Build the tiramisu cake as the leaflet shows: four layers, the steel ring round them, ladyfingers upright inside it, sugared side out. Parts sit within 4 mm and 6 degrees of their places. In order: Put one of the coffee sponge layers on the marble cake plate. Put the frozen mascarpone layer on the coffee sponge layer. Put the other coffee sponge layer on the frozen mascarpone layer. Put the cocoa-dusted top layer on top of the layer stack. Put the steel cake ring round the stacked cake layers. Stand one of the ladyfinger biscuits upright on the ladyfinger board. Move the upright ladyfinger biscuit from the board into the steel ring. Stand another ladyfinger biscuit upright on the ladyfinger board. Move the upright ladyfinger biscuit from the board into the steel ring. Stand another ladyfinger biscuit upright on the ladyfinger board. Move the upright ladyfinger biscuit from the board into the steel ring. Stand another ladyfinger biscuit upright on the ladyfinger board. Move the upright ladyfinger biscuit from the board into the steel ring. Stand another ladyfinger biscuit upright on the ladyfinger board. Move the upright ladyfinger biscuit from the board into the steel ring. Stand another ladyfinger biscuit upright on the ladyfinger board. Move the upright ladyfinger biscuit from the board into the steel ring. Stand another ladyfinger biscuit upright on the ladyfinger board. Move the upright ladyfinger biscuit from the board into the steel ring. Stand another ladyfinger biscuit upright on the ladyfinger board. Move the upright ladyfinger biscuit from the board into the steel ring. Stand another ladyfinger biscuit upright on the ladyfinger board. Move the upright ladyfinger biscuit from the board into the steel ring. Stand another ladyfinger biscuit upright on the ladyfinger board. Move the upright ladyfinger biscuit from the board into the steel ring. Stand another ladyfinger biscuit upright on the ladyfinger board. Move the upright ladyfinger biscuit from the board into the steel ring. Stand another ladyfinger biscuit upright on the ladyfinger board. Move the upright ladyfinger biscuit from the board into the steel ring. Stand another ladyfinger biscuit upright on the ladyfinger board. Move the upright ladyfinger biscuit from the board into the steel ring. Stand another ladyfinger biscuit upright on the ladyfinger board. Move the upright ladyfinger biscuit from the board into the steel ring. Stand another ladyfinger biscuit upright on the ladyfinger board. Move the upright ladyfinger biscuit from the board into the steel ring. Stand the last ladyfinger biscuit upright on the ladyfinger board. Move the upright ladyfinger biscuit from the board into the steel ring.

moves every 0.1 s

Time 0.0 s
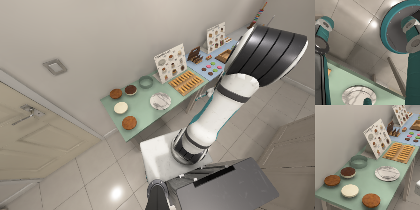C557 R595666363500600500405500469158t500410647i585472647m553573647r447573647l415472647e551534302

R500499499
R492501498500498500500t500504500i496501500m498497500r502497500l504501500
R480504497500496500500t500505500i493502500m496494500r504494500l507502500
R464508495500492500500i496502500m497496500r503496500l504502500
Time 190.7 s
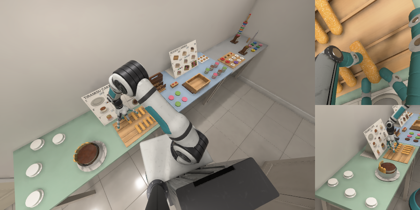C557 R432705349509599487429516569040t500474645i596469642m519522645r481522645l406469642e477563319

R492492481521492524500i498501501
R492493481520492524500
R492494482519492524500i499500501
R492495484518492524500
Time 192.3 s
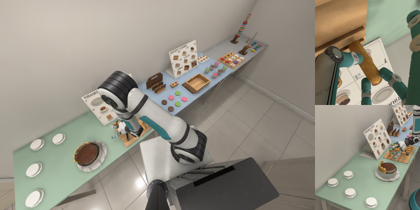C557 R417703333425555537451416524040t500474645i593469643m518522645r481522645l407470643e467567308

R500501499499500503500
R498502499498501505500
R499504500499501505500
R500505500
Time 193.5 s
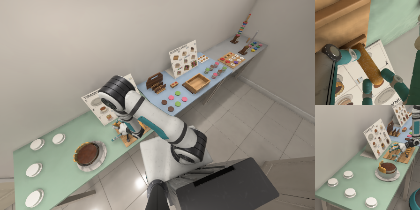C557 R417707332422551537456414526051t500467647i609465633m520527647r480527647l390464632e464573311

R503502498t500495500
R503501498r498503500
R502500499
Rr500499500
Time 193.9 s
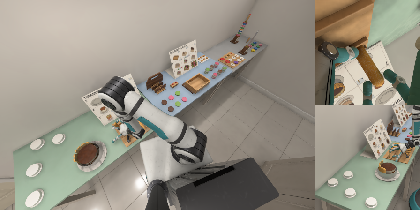C557 R417708332422551537456414526060t500463647i613463629m523531647r477532647l388464629e463574311

hold
hold
Rt500498500
R501498500499500498500t500496500m501502500r499502500
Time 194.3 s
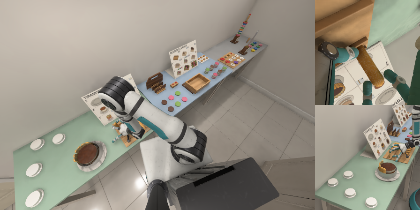C557 R417708332422551537456414526060t500463646i613463629m523531647r477531647l388464629e463574311

R500496500497500492500t500494500
R499493501496499486500
R497490502494498481500r499501500
R496488502492497478500t500501500
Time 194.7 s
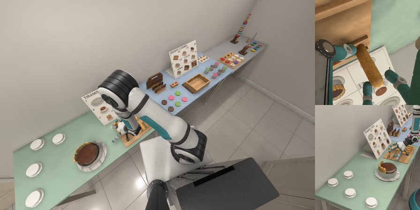C557 R417706332433566532441425530067t500457646i613464629m524533647r476533647l388464629e470563307

R496488502492497476500
R496490503492497475500
R495490503491497476500m500499500r501499500
R494491504490497476500t500503500m498497500r503496500
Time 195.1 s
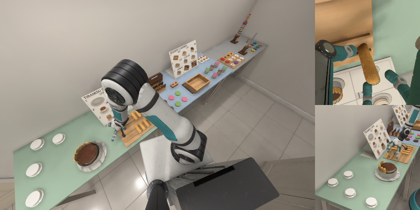C557 R415703333459589520418455534066t500459646i613464629m524533647r476533647l388464629e478553304

R493492504489496475500t500506500m496494500r505494500
R492493504489496475500t500509500m494492500r506492500
R493495504491497478500t500511500m496494500r503495500
R495497504493497483500t500505500m497496500r503495500
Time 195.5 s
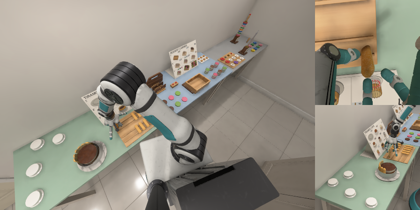C557 R413700335492600504406491534048t500468646i613464629m519526647r481526647l388464629e474557305

R499498502496498491500t500504500m497496500r504495500
R501499500498500497500t500505500m497496500r504495500
Rm497496499r504495499
Rt500505500m497495500r504495500
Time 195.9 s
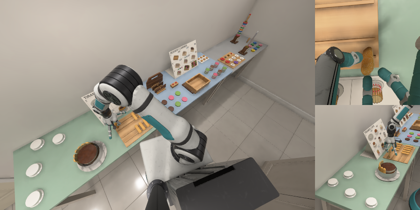C557 R412700335501600500406501533036t500474646i613464629m516521647r485520647l388464629e472560306

Rt500505500m497496500r503495500
Rt500505500m497496500r503496500
Rt500505500m497496500r504495500
Rt500505500m497496500r504495500
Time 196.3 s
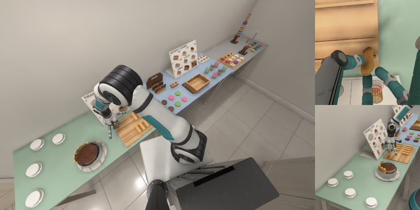C557 R412700335500600500406501533024t500480647i613464629m512517647r489515647l388464629e472560306

Rt500505500m497496500r504495500
Rt500505500m497496500r504495499
Rt500505500m496496500r504495499
Rt500505500m496495500r504495500
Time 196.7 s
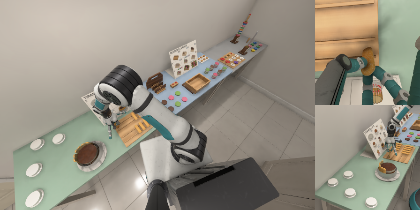C557 R412700335500600500406501533012t500486647i613464629m509513647r493510647l388464629e472560306

Rt500500499m496495499r500499499
Rt500504497i499500501m498497497r502496497l500500501
Rt500508495i497501503m497495496r504494495l504501503
R501497499t500511494i494502506m497494495r505493495l506502505
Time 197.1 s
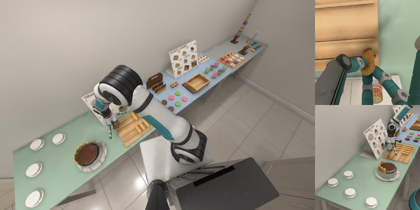C557 R412700335501600500406501533010t500486647i612464630m508511647r494509647l388464630e472560306

R501489497500501500500i493502506l508503507
R500481492500504500500i493502506l505502504
R496476478500511500500i494502505l503501502
R492475464500519500500i494502505l502500501
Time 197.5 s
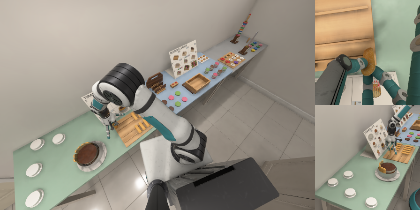C557 R411694331500600499409501540009t500487646i604466637m508511646r494509647l400468640e475556303

R490478455500524500500
R489483451500526501500
R487485450500527501500
R486486451499527500500
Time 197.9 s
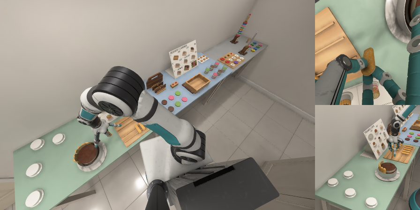C557 R406686311500600500430500572009t500487646i600468640m508511646r494509647l404468642e476551292

R482486453499528500500
R479487455499529500500
R475487458499529500500m496495497r503492496l497499498
R472487461499530501500
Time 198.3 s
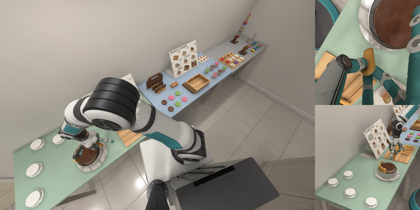C557 R396680291500600500466500594009t500487646i600468640m508511646r494509647l404468642e474551283

R468487463499530501500
R466488466499530500500
R464489468499530500500
R463491470499531500500
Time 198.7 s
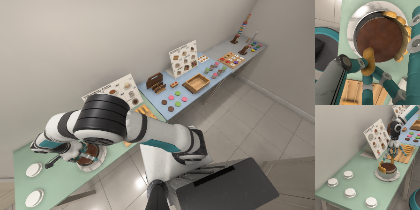C557 R381675276500600499511501599009t500487646i600468640m507511646r494509647l403468642e468557277

R463497471499531500500
R466504473499528501500
R477513481499520501500
R488517490499511501500
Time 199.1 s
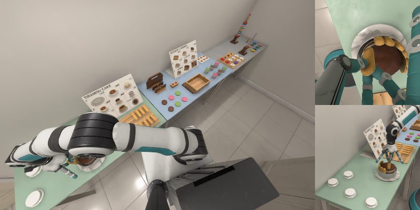C557 R367677265500600498549502587009t500487646i600468640m507511646r494509647l403468642e459569272

R496511497
R500502500500501501500
R502499500
hold
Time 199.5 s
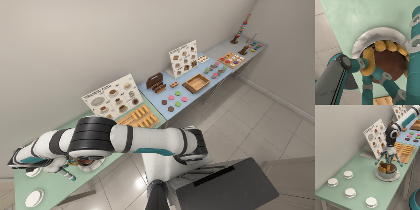C557 R366680264499600498553502585009t500487646i600468640m507511646r494509647l403468642e458571272

R501500500500499500500m498494497r504491495
R501501501500496500500
R501502502500493499500
R501502502500492499500
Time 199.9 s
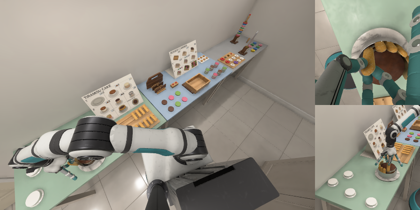C557 R365681264500600498548502588009t500487646i600468640m508511646r494509647l403468642e457572272

R501503502500492499500
R502505502
R502509503
R502512502
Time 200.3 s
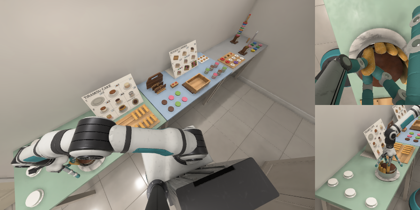C557 R366684265501600498541502591009t500487646i600468640m508511646r494509647l403468642e456574272

R502515501
R501515500498499501500
R501515500497499502500
R501516501
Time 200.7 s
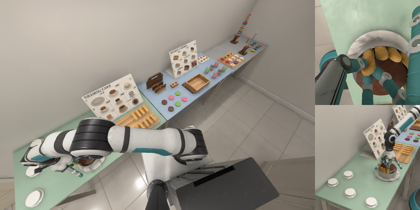C557 R366691266500600496541504591009t500487646i600468640m508511646r494509647l403468642e455577273

R501516501
R500513500501500500500
R500509500
R501505499501500500500
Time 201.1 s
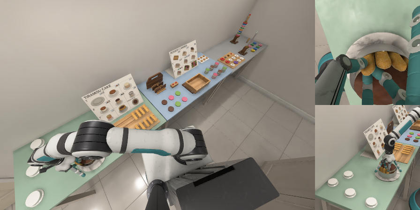C557 R366697266500600496541504591009t500487646i600468640m508511646r494509647l403468642e453581273

R501503500
hold
hold
hold
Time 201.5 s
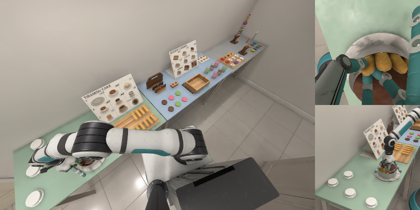C557 R365698266500600497541503591009t500487646i600468640m508511646r494509647l403468642e453581273

R501499500500500499500t500507496m498496498r502493496
Rt500502499m499499499r501498499l499500500
Rt500499500m500501500r500501500
Rm501501500
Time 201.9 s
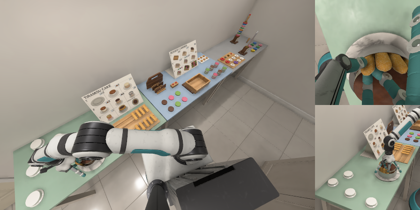C557 R365698266501600497541503591012t500485647i600468640m508512647r494510647l403468642e452582273

Rt500499500r499501500
Rm501501500l501500501
Rt500497500i501500499m502502500r497503500l500500501
Rt500494500i505498496m504505500r495507500l495498496
Ri508497494m503504500r495506500l490497492
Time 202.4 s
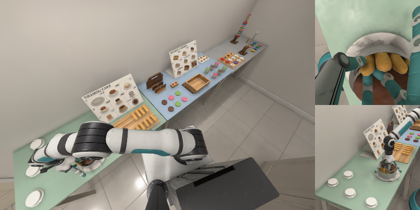C557 R365698266501600497541503591018t500482647i601467639m510514646r491513647l402468641e452582273

R502499500t500498500i509497493l491497493
Ri507498493
Ri505498495l488496490
Ri503499497
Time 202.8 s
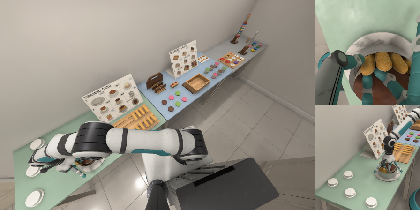C557 R366698266501600497541503591025t500479647i609465633m512517647r488517647l395466636e452582273

Rl493498494
Rl497499497
R501497500t500499500i504499496m501501500r499501500
R501486500t500495500m503504500r497504500l499500499
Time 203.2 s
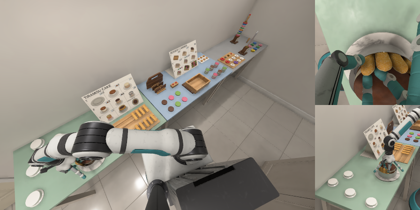C557 R366698266501600497541503591026t500479647i609464632m512517647r488517647l389464631e453582273

R502475501t500492500m505507500r495506500l497499497
R509470505500497499500t500490500m506509500r494508500l497499497
R518474512500492497500t500489500m507509500r494509500
R531483522499486494500r495507500
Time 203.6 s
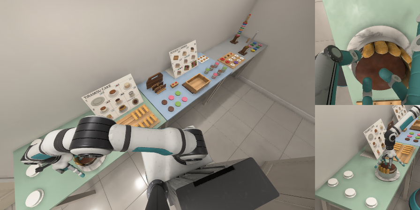C557 R369687268502600497536502593047t500468647i610465632m518525646r482525647l389464631e457573274

R542494531497481491500m503504500
R547501535495479490500
R548505536494479491500
R547506536493481491500
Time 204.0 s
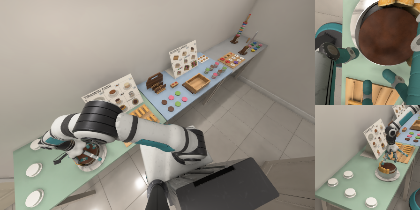C557 R388687282516598493507506600056t500464647i610465632m521529646r479529647l389464631e462565281

R547507536492482491500
R547509537491482492500
R547509538490483493500
R547509538488485494500
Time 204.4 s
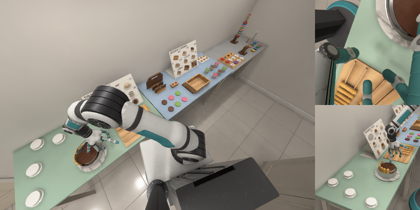C557 R409691298530594486481520596056t500464647i610465632m521529646r479529647l389464631e465563291

R546510538486486495500
R546510539485487496500
R546510539485489497500
R545511539484490499500
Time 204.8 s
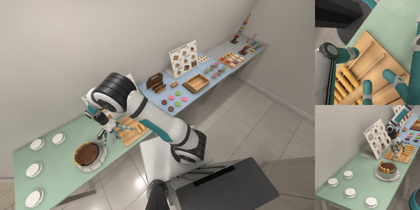C557 R429695314539588472466542584056t500464647i610465632m521529646r479529647l389464631e468564305

R545513538483491500500
R544514538483493502500
R541515536484495503500
R533516528487496503500
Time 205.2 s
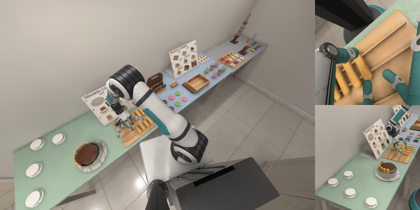C557 R447701330540579454456560566056t500464647i610465632m521529646r479529647l389464631e473570322

R522515518492498502500
R511508508497499501500
hold
hold
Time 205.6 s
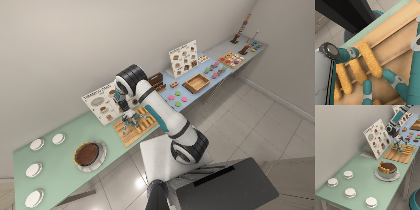C557 R453705335539576449453564560056t500464647i610465632m521529646r479529647l389464631e474575327

R501499499500500500500
hold
R501500500
R503505497
